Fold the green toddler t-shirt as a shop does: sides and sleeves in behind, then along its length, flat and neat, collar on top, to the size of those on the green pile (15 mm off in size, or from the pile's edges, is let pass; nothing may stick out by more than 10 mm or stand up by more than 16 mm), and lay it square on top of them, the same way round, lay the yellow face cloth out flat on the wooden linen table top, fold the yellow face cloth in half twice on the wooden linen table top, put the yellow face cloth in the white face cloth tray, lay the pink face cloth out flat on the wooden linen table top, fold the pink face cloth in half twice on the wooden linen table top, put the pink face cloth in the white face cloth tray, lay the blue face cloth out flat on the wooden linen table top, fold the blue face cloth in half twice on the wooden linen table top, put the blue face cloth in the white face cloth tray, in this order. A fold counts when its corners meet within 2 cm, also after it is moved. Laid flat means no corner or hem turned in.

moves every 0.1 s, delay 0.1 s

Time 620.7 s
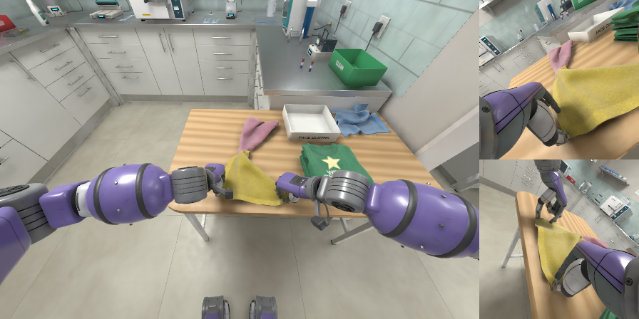C551 R530622308502600505431498572000t515538623i516556625m507545563r490543555e609562249 L478622318508600499488500401022t515479624i516428625m506456573r490460565e398567274 E500552

Lt500492499i500507499m500500497r500500497
L500502500t500497500m500500497r500500497
L500503500i500502500m500500497r500500497
Lt500501501m500500497r500500497
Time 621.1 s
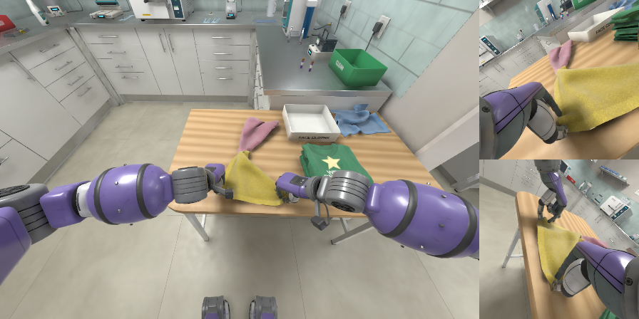C551 R530622308502600505431498572000t515538623i516556625m507545563r490543555e609562249 L478622318508600499488500401011t516471623i516435624m506456569r490460561e398567274 E500552

Li500499501m500500499r500500499
L500503500t499502501i499497501m500500502r500500502
Lt499504501i499496501m500500507r500501506
Lt499505501i499495501r500500506
L500504500t500501501i500498501m500500504
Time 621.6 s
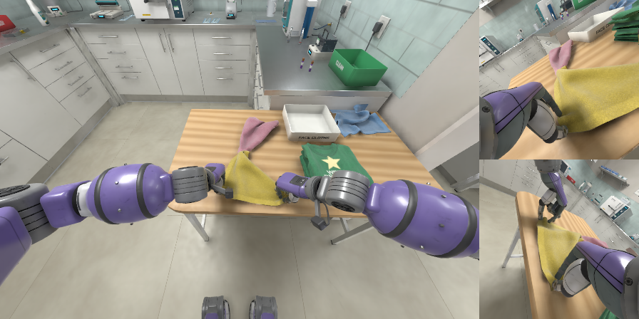C551 R530622308502600505431498572000t515538623i516556625m507545563r490543555e609562249 L478622319508600499488500401011t515472624i516435624m506456570r490460562e398567274 E500552

Lt500496500i500503500m499500500r500499500
L500503500t501490498i501508498m500500497r500500497
Lt501489498i501509498
Lt501491498i501508498m500500497r500500497
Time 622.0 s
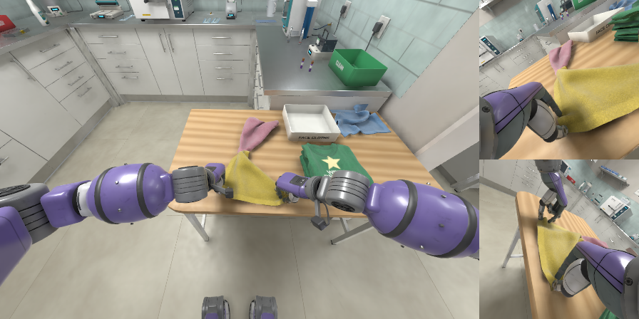C551 R530622308502600505431498572000t515538623i516556625m507545563r490543555e609562249 L479622319508600499488500401008t515469624i516436624m506456572r490460564e399567274 E500552

Lm500500497r500500497
L500503500t500499500i500502500m500500497
Lt499501501i499500501m500500497r500500497
Lt499502501i499498501m500500497r500499498
